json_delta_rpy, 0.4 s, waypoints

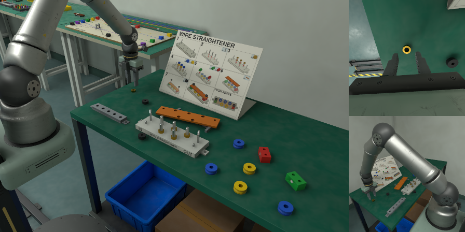R 568 100 51, -1 0 -100, 2 -100 0, 38. Base. Camera -240 -802 627, 66 53 -54, 63 -78 1

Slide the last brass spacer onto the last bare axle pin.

{"arm": {"position": {"x": 2.2, "y": 0.5, "z": -37.2}, "rotation": {"roll": 0.2, "pitch": -0.3, "yaw": 0.0}}, "base": {"forward": 0.0, "left": 0.2, "turn_left": 0.0}}
